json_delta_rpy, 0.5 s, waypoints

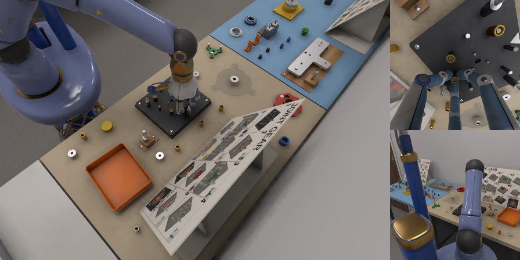R 446 367 895, -1 0 -100, -67 74 0, 11, tips 0 -14 146, 11 6 146, -12 6 146. Base. Camera 810 146 1517, -38 29 -88, 56 83 3

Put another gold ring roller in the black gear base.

{"arm": {"position": {"x": 0.0, "y": 0.0, "z": 0.1}, "grip": 0.15, "thumb": {"thumb_x": 0.0, "thumb_y": -4.3, "thumb_z": 0.1}, "index": {"index_x": 6.1, "index_y": 3.4, "index_z": 0.3}, "middle": {"middle_x": -5.1, "middle_y": 3.4, "middle_z": 0.3}}}
